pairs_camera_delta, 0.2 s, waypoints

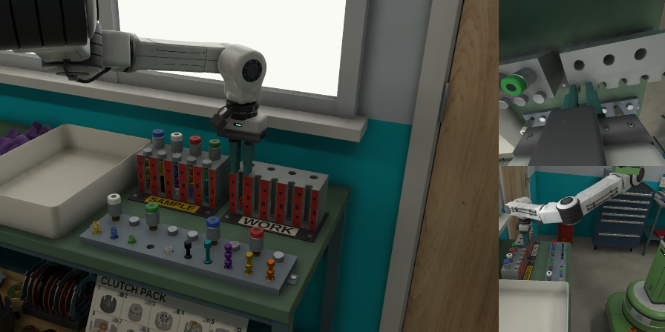R -17 3 1181, -2 90 43, 93 18 -33, 18. Base. Camera 1434, 2 -90 -44

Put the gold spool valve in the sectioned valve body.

position x=+0 y=-2 z=-3 grip=+9 | base forward=+0 left=+0 turn_left=+0.0
